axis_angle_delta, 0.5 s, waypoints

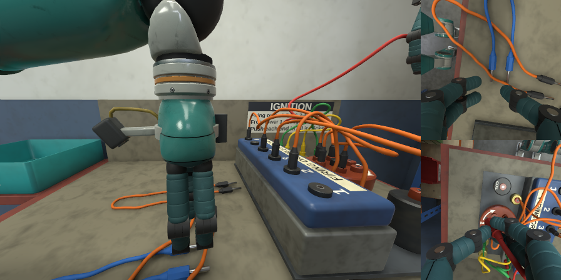R 423 -394 1142, 0 0 -100, -15 99 0, 0, tips 0 -7 143, 12 7 146, -12 9 148. L 351 6 930, 1 0 -100, 99 11 1, 24, tips 0 21 145, 12 -20 147, -12 -20 146. Base. Head -4 13. Camera 201 -7 1070, 97 -7 -23, -7 -100 0

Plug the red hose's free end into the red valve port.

right position: -0.6 0.2 -2.1; rotation: 0.00 0.00 -1.00 1.0; thumb: 0.0 2.0 -1.1; index: 0.0 -1.8 -0.9; middle: 0.0 -2.3 -1.2
left position: 0.0 0.0 0.0; gripper: 2.4; thumb: 0.0 0.0 0.0; index: 0.0 0.0 0.0; middle: 0.0 0.0 0.0
